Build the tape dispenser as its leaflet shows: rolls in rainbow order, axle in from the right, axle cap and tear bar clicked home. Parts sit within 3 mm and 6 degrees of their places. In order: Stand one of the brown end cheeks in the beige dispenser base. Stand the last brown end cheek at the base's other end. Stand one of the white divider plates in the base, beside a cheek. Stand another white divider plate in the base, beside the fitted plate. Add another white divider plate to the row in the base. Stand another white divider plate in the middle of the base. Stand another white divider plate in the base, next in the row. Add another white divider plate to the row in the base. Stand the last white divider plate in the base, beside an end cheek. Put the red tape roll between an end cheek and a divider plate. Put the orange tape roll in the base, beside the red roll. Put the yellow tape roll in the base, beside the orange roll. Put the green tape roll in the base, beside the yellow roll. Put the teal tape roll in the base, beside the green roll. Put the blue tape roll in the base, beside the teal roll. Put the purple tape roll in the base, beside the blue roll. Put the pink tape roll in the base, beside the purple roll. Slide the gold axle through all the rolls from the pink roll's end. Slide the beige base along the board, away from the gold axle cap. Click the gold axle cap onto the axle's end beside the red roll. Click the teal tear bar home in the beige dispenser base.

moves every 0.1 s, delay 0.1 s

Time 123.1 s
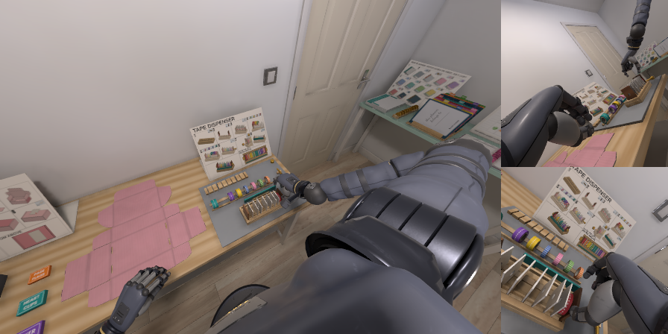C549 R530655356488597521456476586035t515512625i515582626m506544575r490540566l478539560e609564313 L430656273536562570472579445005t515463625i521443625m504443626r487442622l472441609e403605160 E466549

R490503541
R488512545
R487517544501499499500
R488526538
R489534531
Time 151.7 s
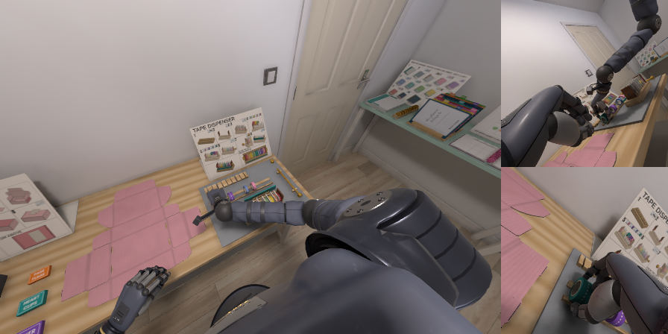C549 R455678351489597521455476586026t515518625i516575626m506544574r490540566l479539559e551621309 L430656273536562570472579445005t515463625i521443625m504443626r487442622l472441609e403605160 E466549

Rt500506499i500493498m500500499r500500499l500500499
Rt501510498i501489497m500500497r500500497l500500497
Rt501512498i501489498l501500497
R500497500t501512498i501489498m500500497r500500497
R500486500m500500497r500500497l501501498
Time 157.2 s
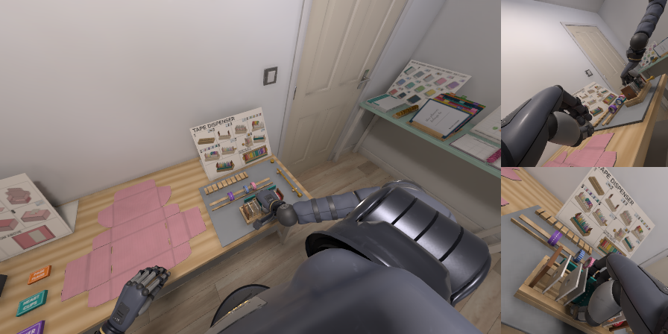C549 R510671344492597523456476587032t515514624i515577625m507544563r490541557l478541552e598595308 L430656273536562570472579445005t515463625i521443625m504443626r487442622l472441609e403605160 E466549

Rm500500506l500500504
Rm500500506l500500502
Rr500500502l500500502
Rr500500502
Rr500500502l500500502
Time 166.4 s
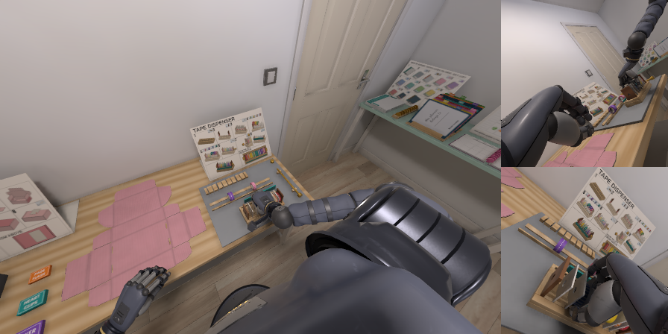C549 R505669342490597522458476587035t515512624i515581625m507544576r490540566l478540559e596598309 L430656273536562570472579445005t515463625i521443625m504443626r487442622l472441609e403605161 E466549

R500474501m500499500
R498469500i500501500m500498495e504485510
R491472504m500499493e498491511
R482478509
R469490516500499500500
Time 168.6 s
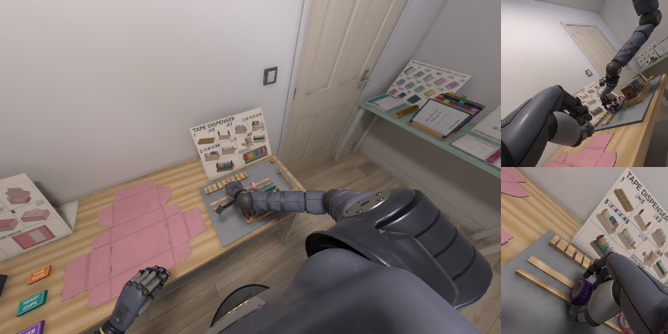C549 R474678361489597521454477586035t515512624i515582625m506544575r490541566l478540559e567614314 L430655273536562570472579445005t515463625i521443625m504443626r487442622l472441609e403605160 E466549

Rt500505500i500495500
Rt500504500i500495500
Rt500504500i500495500
Ri500495500
Rt500501500i500498500
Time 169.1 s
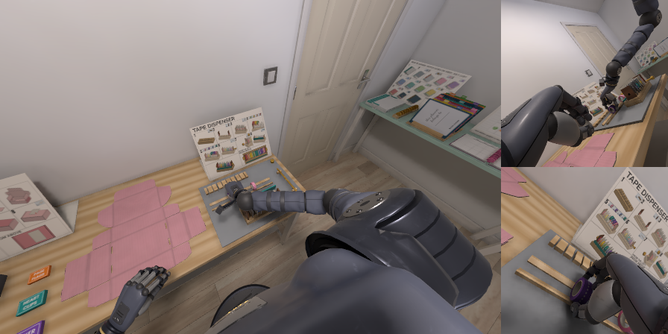C549 R474678361490597521454477586026t515518624i515575626m506544575r490541566l478540559e567614314 L430655273536562570472579445005t515463625i521443625m504443626r487442622l472441609e403605160 E466549

Rt500505499i500494499m500500498r500500499l501500500
Rt500510498i501490498m500500497r500500497l501500498
Rt500511498i501489498m500500497
R500493500t501512498i501488498m500500497r500500497l501500497
R500482500m500500497r500500497
R502470499501500500500m500500497l500500498e509488509
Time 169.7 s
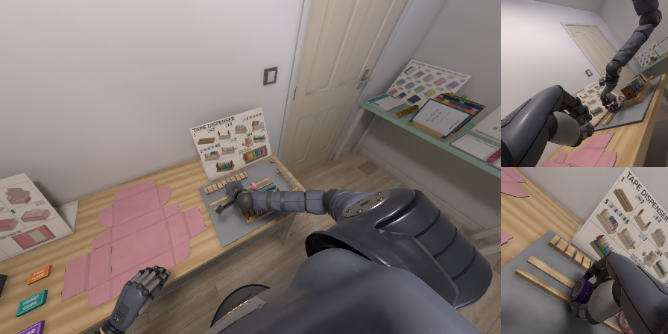C549 R474676361490597521454477586024t515519624i515573625m506544571r490540562l479540556e568613315 L430655273536562570472579445005t515463625i521443625m504443626r487442622l472441609e403605160 E466549

R507460496501500499500m500500497r500500497l500500498e513484511
R516460491502500496500e518484508
R528470483504500492500m500500497r500501497l500501498e523485502
R536481477505501490500e525487497
R537487474506501491500m500500497l500501498e525489494
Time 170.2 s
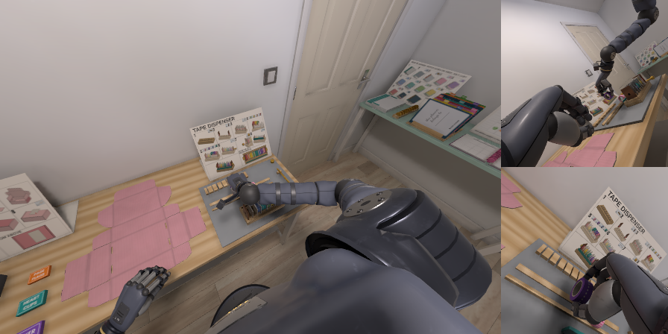C549 R484658356497597526453476585024t515519624i515573625m506544566r491541558l479540553e579605318 L430656273536562570472579445005t515463625i521443625m504443626r487442622l472441609e403605160 E466549

R533493473504500493500r499501498l500501498e522491493
R526498473502500495500e518493492
R519501475501500497500m500501499r499501499
R514503478
R509503484
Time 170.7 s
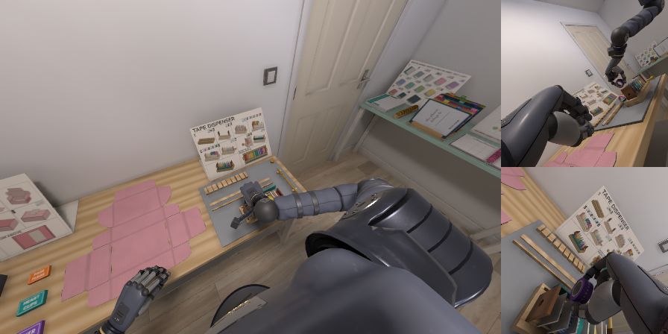C549 R498655343506595531451476584024t515519624i515573625m506544564r490542556l478542551e587601314 L430656273536562570472579445005t515463625i521443625m504443626r487442622l472441609e403605160 E466549

R504501493
hold
hold
hold
R499502501500501499500
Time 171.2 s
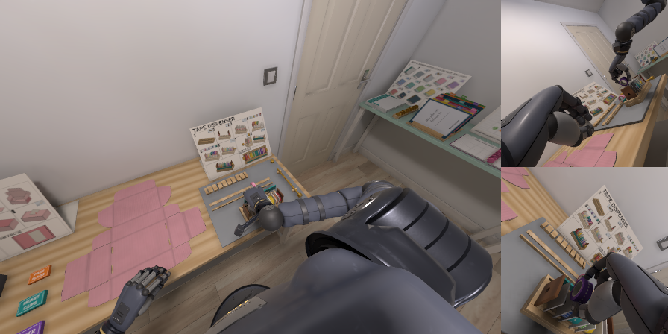C549 R500656339507595531451476584025t515519624i515573625m506545563r490542556l478542551e589601312 L430656273536562570472579445005t515463625i521443625m504443626r487442622l472441609e403605160 E466549

R499505501
R499505501500500499500
R499503500
R498501499
R497501498
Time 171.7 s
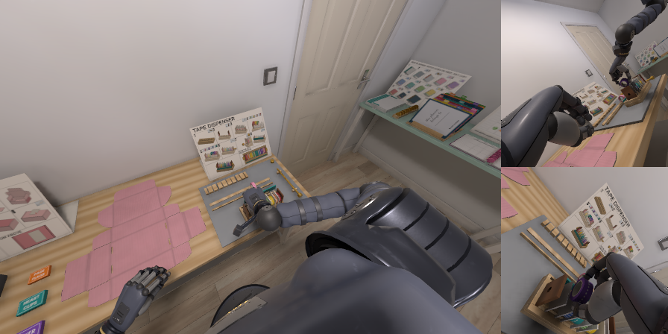C549 R500658339508595531451477584025t515519624i515573625m506545563r490542556l478542551e588603312 L430656273536562570472579445005t515463625i521443625m504443626r487442622l472441609e403605160 E466549

R499502499499500503500
R502504501497500506500
R504505502496500508500
R504505501496500508500
R503504501497500506500
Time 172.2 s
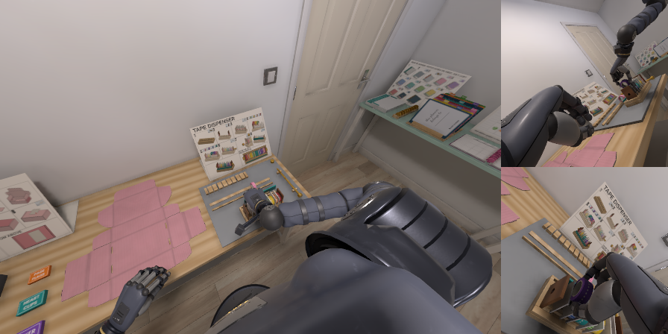C549 R500659339501596528453476585025t515519624i515573625m506545563r490542556l478542551e590601311 L430656273536562570472579445005t515463625i521443625m504443626r487442622l472441609e403605160 E466549

hold
hold
hold
hold
R502507501498500503500
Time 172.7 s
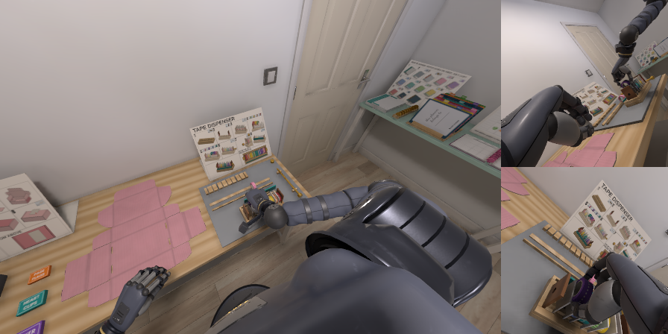C549 R500660339496597525454476586025t515519624i515573625m506545563r490542556l478542551e592599311 L430656273536562570472579445005t515463625i521443625m504443626r487442622l472441609e403605160 E466549

R504514502497500506500
R503517502t500512498r500501499
R501517500
R500516500500500501500e496505499
R500514500t500509499i501491499
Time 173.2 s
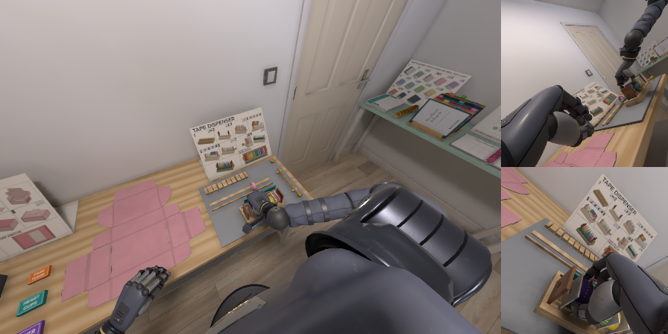C549 R501668340490597522456476586025t515519624i515573625m506545563r490543556l478542551e593600309 L430656273536562570472579445005t515463625i521443625m504443626r487442622l472441609e403605160 E466549

R500507500500500500500t500503500i500497500
Rt500499500i500501500
Rt500498500i500502500
Rt500497500i500503500
R500503500t500496500i500504500
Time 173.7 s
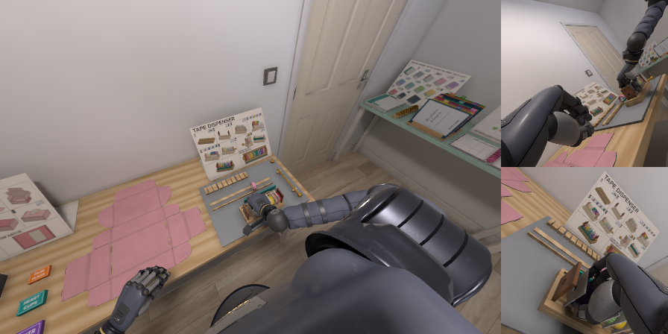C549 R501670340490597523456475586028t514517624i515575626m506545563r490543556l478542551e592600310 L430656273536562570472579445005t515463625i521443625m504443626r487442622l472441609e403605160 E466549

Rt500495500i500506500m500499505r500497503l500499504
Rr500498506l500499503
R501503500t501498500m500497508r500499505l501498506
Rm500500510r500500503l500500503
Rm500501510r500500502l500500503
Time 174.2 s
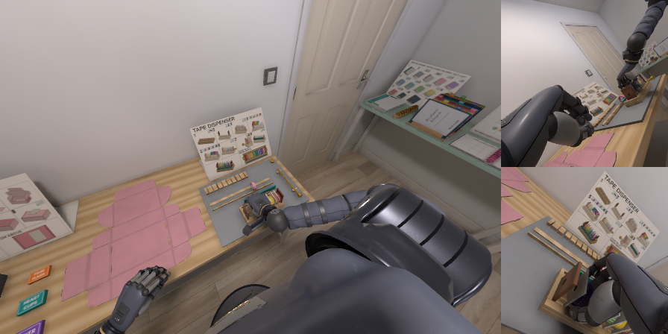C549 R501671340490597523456475586035t515512624i514581626m506542570r490541561l478540556e592601310 L430656273536562570472579445005t515463625i521443625m504443626r487442622l472441609e403605160 E466549

Rm500501506r500500502l500500502
Rm500501504r500500502
Rr500500502
Rr500500502l501500501
R501498501r500500502
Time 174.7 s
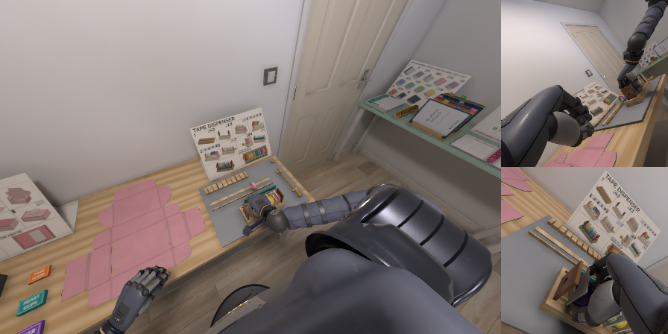C549 R501671340490597523455476586035t515512624i515581626m506543578r490540564l478540558e592601309 L430655273536562570472579445005t515463625i521443625m504443626r487442622l472441609e403605160 E466549

R501489501
R501478501m500500499l500499501
R500471500m500500497
R500469501m500500496
R501473509
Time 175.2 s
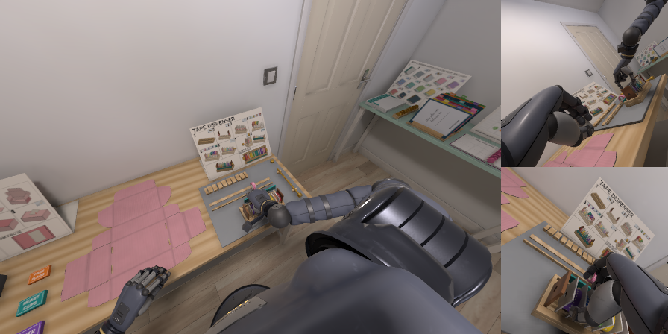C549 R501659340490597522456476586036t515512624i515581626m506544576r490540566l478539560e595595312 L430656273536562570472579445005t515463625i521443625m504443626r487442622l472441609e403605160 E466549

R502478520
R503489535
R505500546499499501500
R506507550e498488511
R505512550e493495510
